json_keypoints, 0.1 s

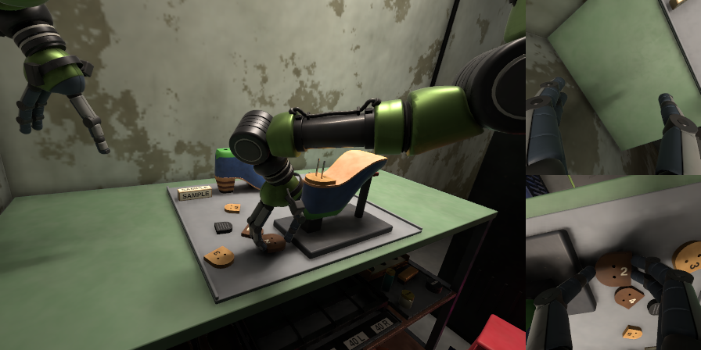R 420 -97 36, 1 1 -100, 27 96 1, 48, tips 0 -34 145, 12 32 146, -12 32 146. L 691 223 227, 25 -2 -97, -72 -67 -18, 126, tips 0 75 145, 12 -74 147, -12 -74 147. Base. Camera 96 241 342, 71 -62 -33, -64 -77 9
{"right": {"points": [418.6, -98.1, 156.2, 411.1, -129.8, 35.8, 429.4, -63.9, 36.7], "thumb": [0.0, -33.6, 145.0], "index": [11.5, 32.2, 146.4], "middle": [-11.5, 31.6, 146.1]}, "left": {"points": [660.9, 225.3, 342.9, 638.4, 174.4, 213.9, 743.9, 272.2, 239.6], "thumb": [0.0, 75.2, 145.4], "index": [11.5, -74.1, 146.5], "middle": [-11.5, -74.1, 146.5]}, "base": [0.0, 0.0, 0.000]}

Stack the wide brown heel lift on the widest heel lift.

{"right": {"points": [403.3, -103.5, 193.5, 406.5, -121.2, 71.9, 431.0, -73.4, 77.5], "thumb": [0.0, -25.4, 143.8], "index": [11.5, 24.3, 145.2], "middle": [-11.5, 25.7, 145.2]}, "left": {"points": [660.4, 225.4, 343.0, 637.9, 174.4, 214.0, 743.3, 272.2, 239.7]}, "base": [0.1, 0.2, 0.000]}
